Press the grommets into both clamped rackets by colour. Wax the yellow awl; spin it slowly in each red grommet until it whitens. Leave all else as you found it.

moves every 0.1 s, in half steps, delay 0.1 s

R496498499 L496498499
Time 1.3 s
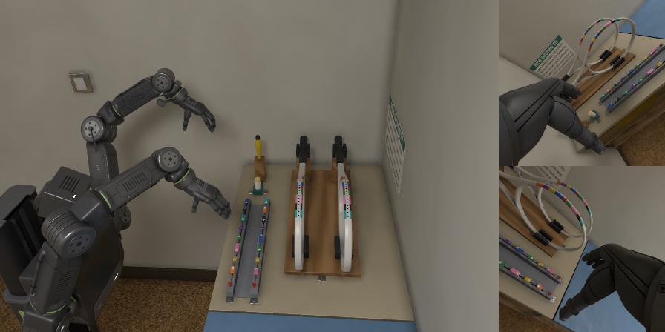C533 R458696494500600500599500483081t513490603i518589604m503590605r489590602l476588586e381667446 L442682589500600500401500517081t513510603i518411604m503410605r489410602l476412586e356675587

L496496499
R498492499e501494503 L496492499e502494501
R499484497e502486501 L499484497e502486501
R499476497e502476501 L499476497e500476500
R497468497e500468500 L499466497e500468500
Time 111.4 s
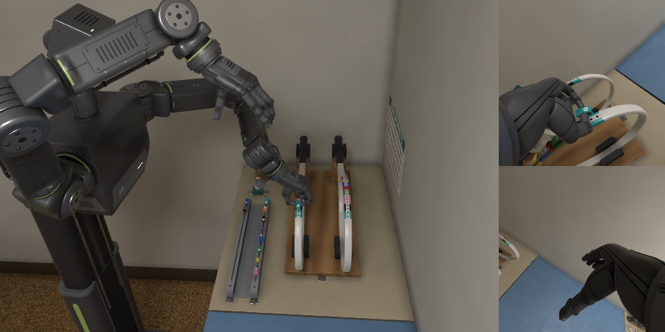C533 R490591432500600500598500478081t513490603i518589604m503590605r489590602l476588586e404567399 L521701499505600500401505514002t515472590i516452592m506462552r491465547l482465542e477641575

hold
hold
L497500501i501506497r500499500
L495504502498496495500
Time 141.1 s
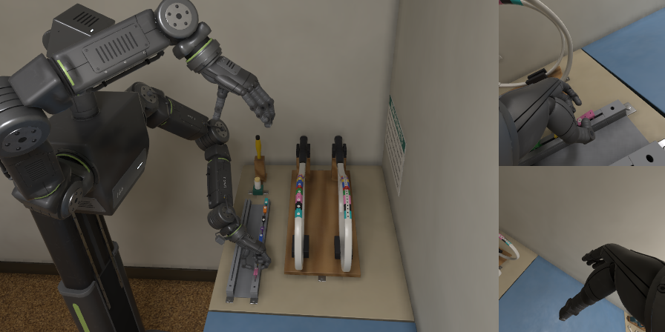C533 R491591432500600500598500478081t513490603i518589604m503590605r489590602l476588586e405567399 L486759494501594465401506511014t514479590i514442592m505464562r491466555l482467550e454682577

L498518499t500499500i500501500m500499500r500501500l501500500
L498510499t500499500i500502500
L500506500500500500500i500499501m500500501r500500501
Lt500499500i500502500
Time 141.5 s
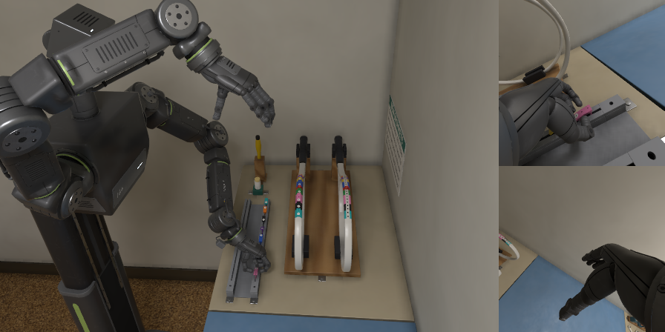C533 R491591432500600500598500478081t513490603i518589604m503590605r489590602l476588586e405567399 L486762494501594465401506511011t514477590i515445591m505463562r491467555l482467550e453684576

Lt500500501i500499500
hold
L497498501i500499500
hold
Lt500497499i500503500
Lt500495499i500505500
hold
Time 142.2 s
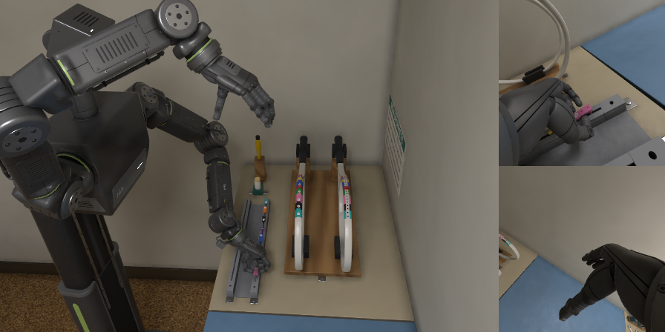C533 R491591432500600500598500478081t513490603i518589604m503590605r489590602l476588586e405567399 L486762494501594465401505511010t514477591i515445591m505463562r491466556l482467550e453684576

Li500505500
Li500505500
Lt500499500i500505500
Lt500501499i500501499
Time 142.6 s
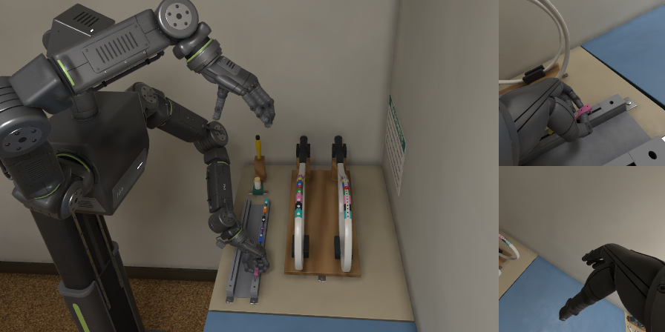C533 R491591432500600500598500478081t513490603i518589604m503590605r489590602l476588586e405567399 L486762494501594465401505511003t514472590i515449592m505464562r491466556l482467550e453684576

Lt501498498i501503497m500500498r500500498l500500499
L498498499t501496497m500500497l500500498
L498494499t501495498i501505498r500500497
L498488499m500500497l501500498
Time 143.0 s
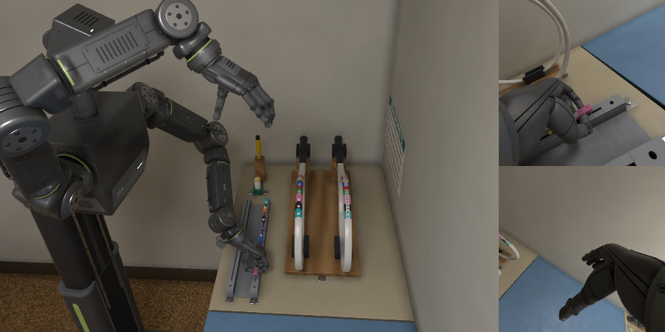C533 R491591432500600500598500478081t513490603i518589604m503590605r489590602l476588586e405567399 L486762494501594465401505511003t515473589i516452590m505463560r491466554l482467549e453684576

L498480499r500500498l501500498
L495476502t501495499m500500497r500500498
L480472503r500500498l500500498
L457474506
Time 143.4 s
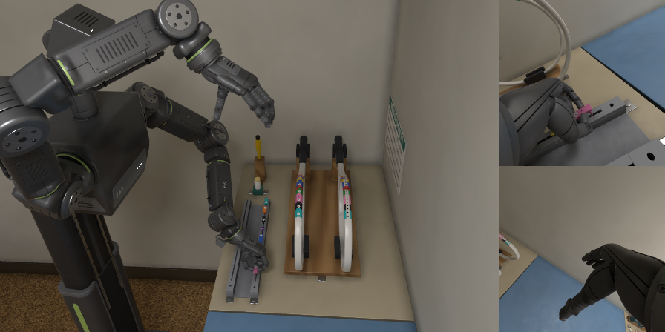C533 R491591432500600500598500478081t513490603i518589604m503590605r489590602l476588586e405567399 L486760494501594465401505511002t515472590i516452591m505463557r492466552l483467546e453683577

L427478507m500500498r500500498l500500498e481498523
L407488511e473504522
L407498511
L422506510t500495498m500499498r500499498l500499499
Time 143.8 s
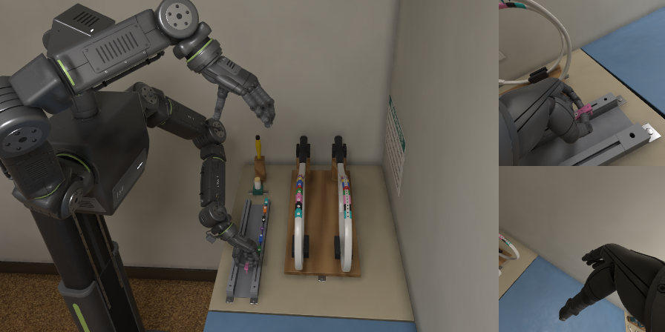C533 R491591432500600500598500478081t513490603i518589604m503590605r489590602l476588586e405567399 L477756495501594465401506511002t515472590i516452591m505463555r492466549l482467544e450683580

L450508507
hold
L491504501
L496502501
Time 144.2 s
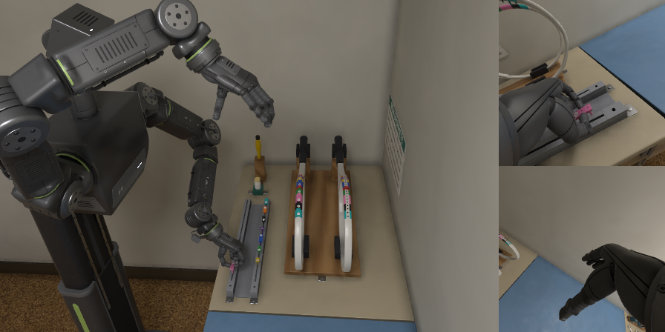C533 R490591432500600500598500478081t513490603i518589604m503590605r489590602l476588586e405567399 L468757496501594465401506511002t514472590i516452591m505462553r492466548l482466543e446684582

hold
hold
hold
hold
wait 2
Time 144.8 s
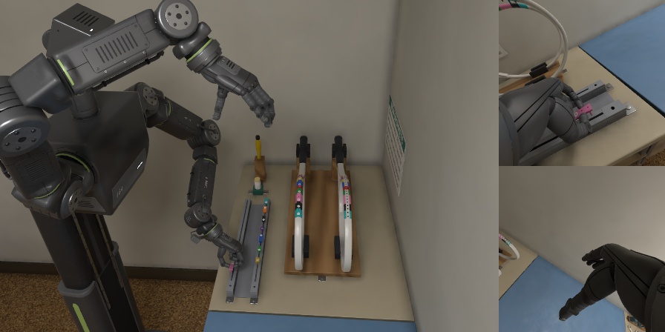C533 R491591432500600500598500478081t513490603i518589604m503590605r489590602l476588586e405567399 L467758496501594465401505511002t514472590i516452591m505462553r492466548l482466543e446685582

L499500502t501494497r500499499l500499499
L497504501499496497500i501505498
L497508501496494494500i501506498
L496512499496494494500r500499500
L498512499498496495500
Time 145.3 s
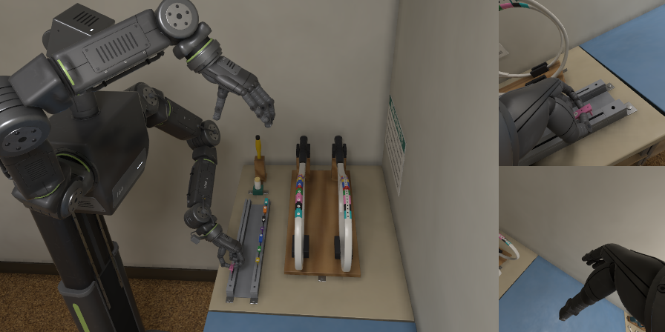C533 R491591432500600500598500478081t513490603i518589604m503590605r489590602l476588586e405567399 L467758496502594465401506510002t514472589i516452592m505462553r492465547l482465542e445685582

L498514499
L498514499
L498512499
L498512499
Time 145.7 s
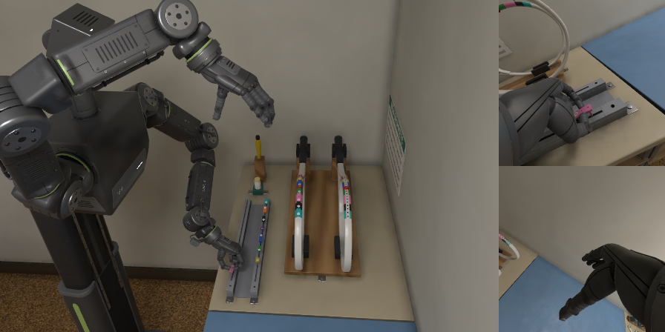C533 R491591432500600500598500478081t513490603i518589604m503590605r489590602l476588586e405567399 L467760496505593464401508508002t514472589i516452592m505462553r492464547l482465542e444687581

hold
L498498499
hold
hold
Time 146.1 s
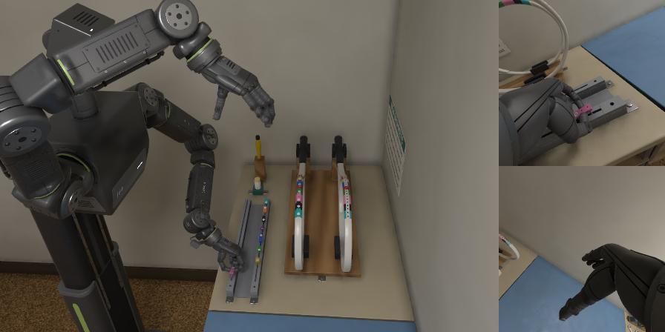C533 R491591432500600500598500478081t513490603i518589604m503590605r489590602l476588586e405567399 L467762496505593464401509508002t515472589i516452592m505462553r492464547l482465542e444687580

hold
hold
hold
L497494501
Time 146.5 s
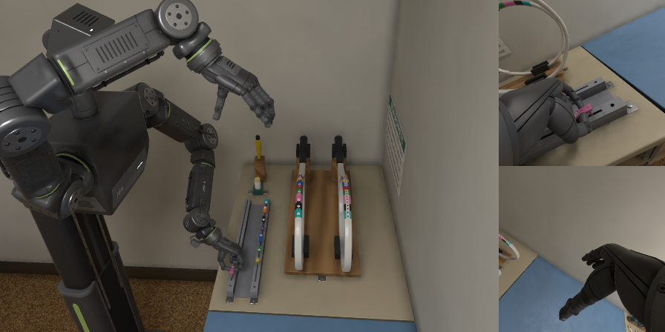C533 R491591432500600500598500478081t513490603i518589604m503590605r489590602l476588586e405567399 L467761496505593464401509508002t515472589i516452592m505462553r492464547l482465542e444687580

L497490501
L497488501t502495499i501507496
L498488499
hold
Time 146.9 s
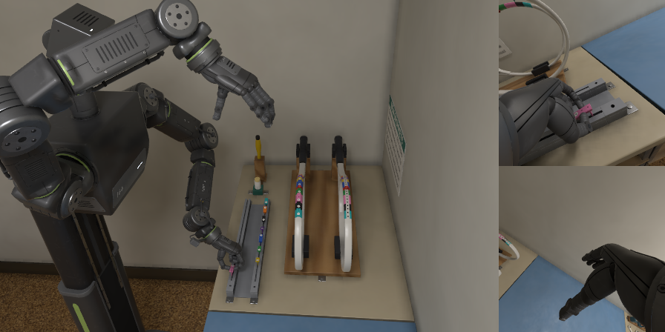C533 R491591432500600500598500478081t513490603i518589604m503590605r489590602l476588586e405567399 L467760496505593464401508508002t515472590i516452592m505462553r492464547l482465542e444687581

hold
hold
Lt500493497i501505497
hold
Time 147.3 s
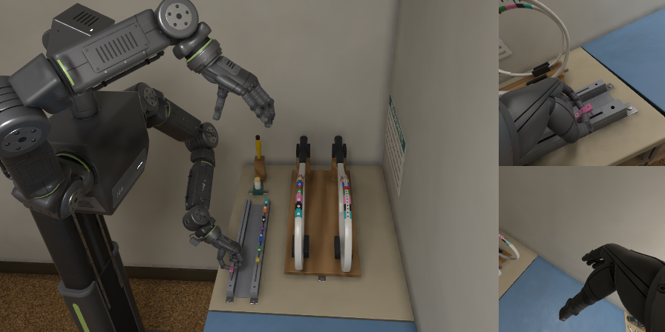C533 R491591432500600500598500478081t513490603i518589604m503590605r489590602l476588586e405567399 L467759496505593464401509508002t516473590i516453591m505462553r492464547l482465542e444686581

hold
L499498502504500499500
L499498502511502498500
L499500502514504497500
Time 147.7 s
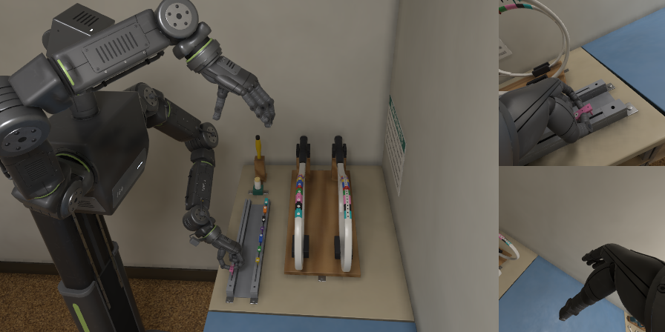C533 R491591432500600500598500478081t513490603i518589604m503590605r489590602l476588586e405567399 L467759496505593465401509508002t515472590i516452591m505462553r492464547l482465542e444686581

L498504499
L498506499
L498508499
L497506501
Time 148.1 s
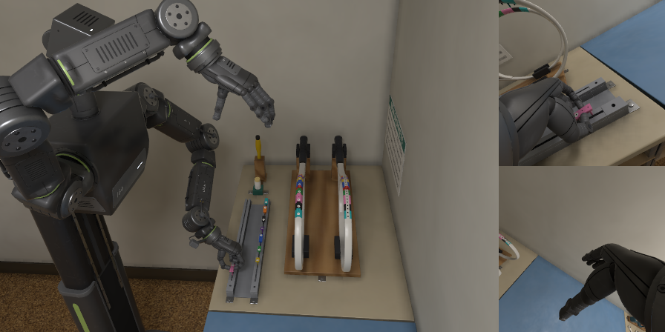C533 R491591432500600500598500478081t513490603i518589604m503590605r489590602l476588586e405567399 L467760496506595470401509510002t515472590i516452591m505462553r492464547l482465542e445687580

L497504501
hold
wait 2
L500502500
L500506500
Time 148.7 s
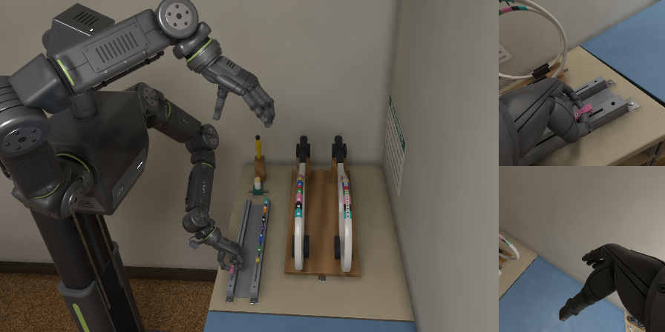C533 R491591432500600500598500478081t513490603i518589604m503590605r489590602l476588586e405567399 L467761496506595470401509511002t515472590i516452591m505462553r492464547l482465542e444687580

L498508499
L498506499501500498500
hold
hold
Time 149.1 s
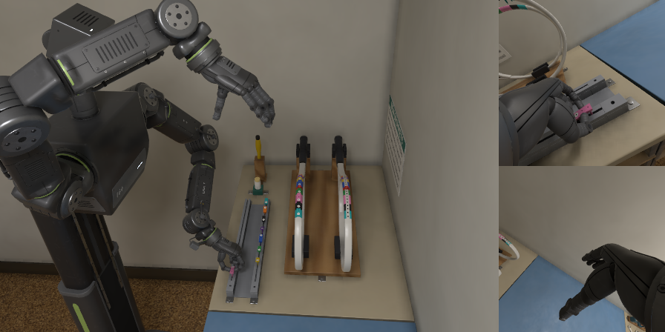C533 R491591432500600500598500478081t513490603i518589604m503590605r489590602l476588586e405567399 L467762496506595470401510511002t515472590i516452591m505462553r492464547l482465542e444688579

hold
Lt501495498i501504498
Lt500498499i500502499
Lt500501500i500499500
Lt500501500i500499500
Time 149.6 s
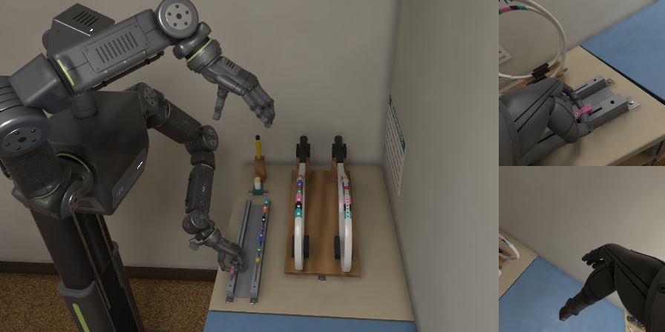C533 R491591432500600500598500478081t513490603i518589604m503590605r489590602l476588586e405567399 L467762496506595470401510511002t515472590i516452592m505462553r492464547l482465542e444688579

Lt500502500i500498500
Lt500503500i500498500
Lt499506500i499493500m500500501r500501501l500501501
Lt499507501i499491500m500501505r500502503l501502502
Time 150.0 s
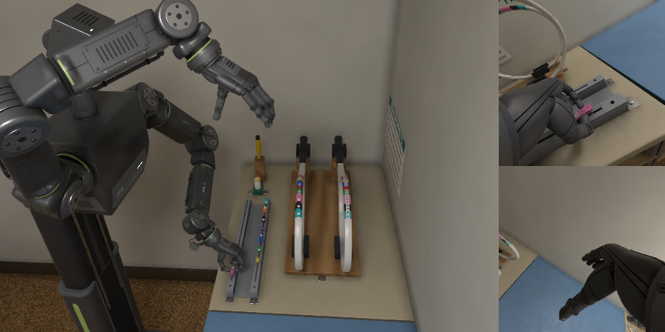C533 R491591432500600500598500478081t513490603i518589604m503590605r489590602l476588586e405567399 L467762496506595470401510511006t515475590i515450592m505462553r492464547l482465542e444688579

Lt499504500m500500505r500501505l500501503
Lm500500505r500501504l500501503
Lm500500505l500501505
L497496501r500500502
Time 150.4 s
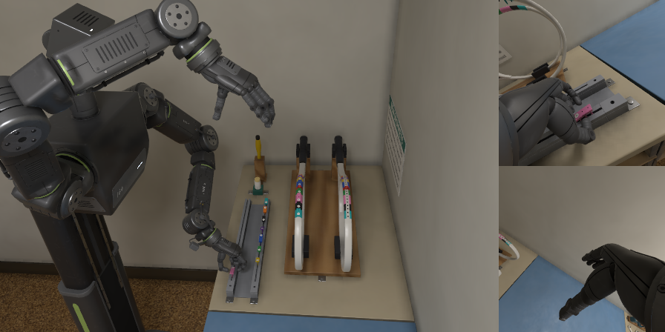C533 R491591432500600500598500478081t513490603i518589604m503590605r489590602l476588586e405567399 L467762496506595470401510511016t514481590i514441592m505463558r492466551l482466545e444688579

L497492501r500500502
L499482502m500500501
L501472503r500500502l501500501
L512466519506500500500
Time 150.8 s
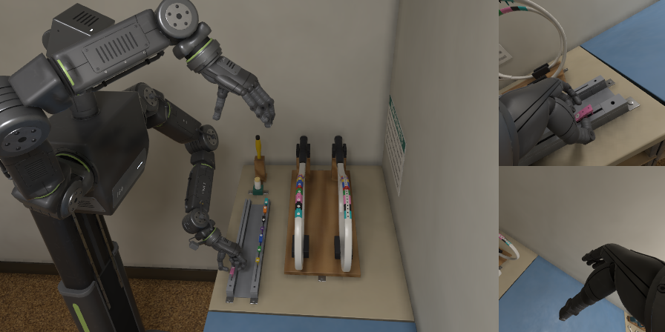C533 R491591432500600500598500478081t513490603i518589604m503590605r489590602l476588586e405567399 L467761496506595470401510511016t514481590i514441592m505463562r492466554l482467549e444687579

L526468539513500500500e520466527
L543474569519500501500e524452539
L559482590522500499500e523442547
L566488605523500500500e517438551
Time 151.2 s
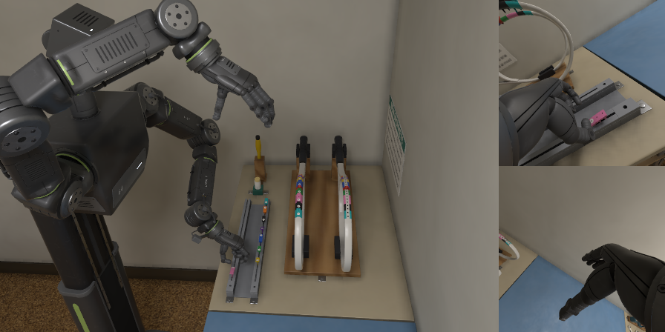C533 R490591432500600500598500478081t513490603i518589604m503590605r489590602l476588586e405567399 L471756501506597475401509511016t514481590i514441592m505463562r492466555l483467550e446683583

L572494612523500500500e512438549
L572498612523500500500e509442544
L570502606523500500500
L557508589522500499500
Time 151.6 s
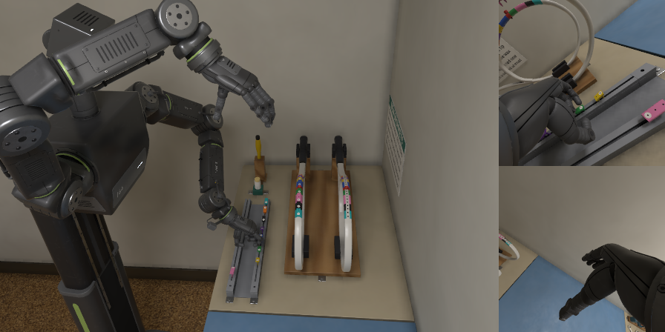C533 R491591432500600500598500478081t513490603i518589604m503590605r489590602l476588586e405567399 L480755516506599486401508512016t514481590i514441592m505463562r492466555l483467550e449674591

L545514570519500501500
L527522544513500500500
L513528522508500501500t501497500i500503500
L504528508t500498500i500502499
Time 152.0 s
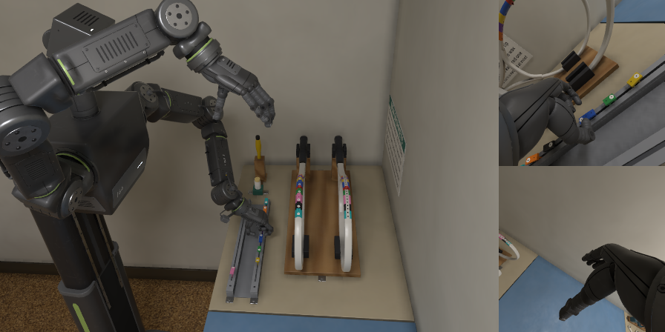C533 R491591432500600500598500478081t513490603i518589604m503590605r489590602l476588586e405567399 L490757530506600497401506513016t514481590i514441592m505463562r492466555l483467550e449669594

L499524502t500496499i500505498m500500499r500500499l500500499
L498518499t500499500i500501500m500500501r499500500l499500500
Lt500499500i500502500m500501500l500500499
Li500500501m500500501r500500501l500500501
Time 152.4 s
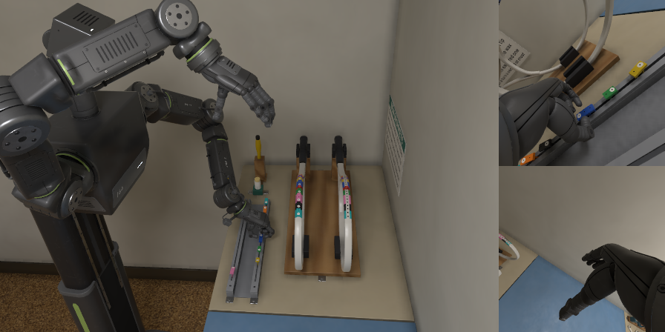C533 R491591432500600500598500478081t513490603i518589604m503590605r489590602l476588586e405567399 L491761532505600499401505513011t514478590i515444591m505463562r492466555l482467550e449671592

L498502499i500502500l501500500
Li500499500
Li500499500
hold
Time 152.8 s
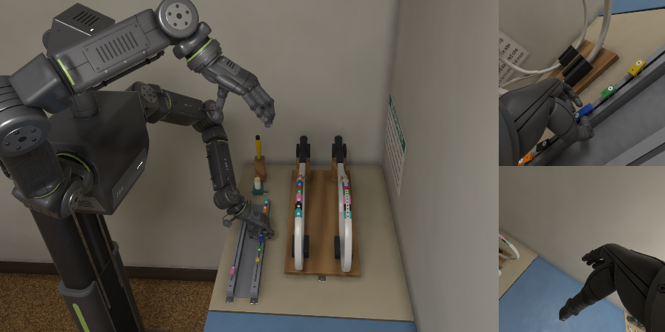C533 R491591432500600500598500478081t513490603i518589604m503590605r489590602l476588586e405567399 L491762532505600499401506513011t514477590i515445591m505463563r492466555l483467550e449672592

hold
Lt500495500i500505500
hold
Li501505500
Li501505500
Li501505500
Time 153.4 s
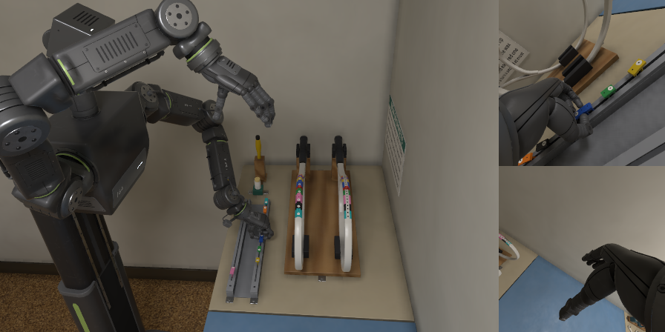C533 R491591432500600500598500478081t513490603i518589604m503590605r489590602l476588586e405567399 L491762532505600499401506513004t514473590i515449592m505463563r492466555l483467550e449672592

Lt501503500i500501500
Lt501499498i500502498m500500499r500500499
Lt501496497i500503497m500500497r500500497l500500498
L498496499t500496498
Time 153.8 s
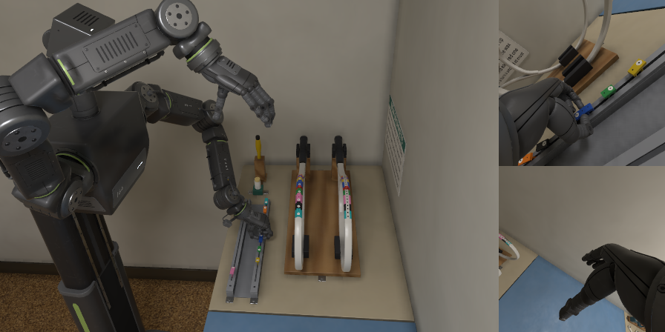C533 R491591432500600500598500478081t513490603i518589604m503590605r489590602l476588586e405567399 L491762532505600499401506513005t514474590i516451592m505463563r492466555l483467550e449672592

L498492499t500496499i501505498m500500497l501500498
L498484499m500500497r500500498l501500498
L498478499r500500498
L487474500t501495499m500500497r500500498l500500498
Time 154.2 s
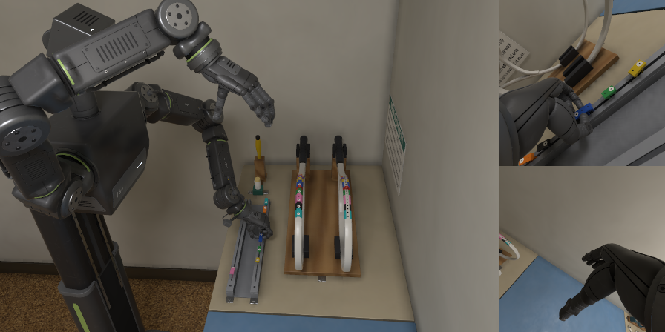C533 R491591432500600500598500478081t513490603i518589604m503590605r489590602l476588586e405567399 L491762532506600499401506513002t514473589i516452590m505463558r492466552l483467547e449671592

L471472502r500500498l500500498
L445474505e486486520
L417482510m500500498r500500498l500499498e476488525
L405492510e473496522
